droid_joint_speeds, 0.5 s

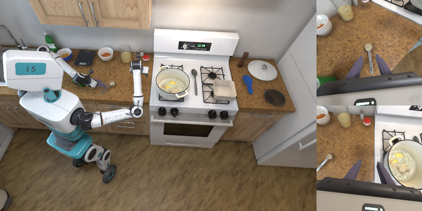R joints 75 47 -35 88 -113 103 10, 596 -328 1145, 47 14 -87, 28 -96 0, 60. L joints 109 18 -109 121 -121 71 99, 466 -5 1002, 60 -15 -79, -25 -97 0, 50. Torso joints 391. Base. Camera -267 -852 2216, 51 22 -83, 43 -90 2

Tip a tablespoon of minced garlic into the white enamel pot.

[0.00, 0.00, 0.00, 0.00, 0.00, 0.00, 0.00, 0.53, -0.23, -0.06, -0.23, 0.10, -0.68, 0.10, 0.37, 0.73, 0.000, 0.000, 0.000, 0.000]
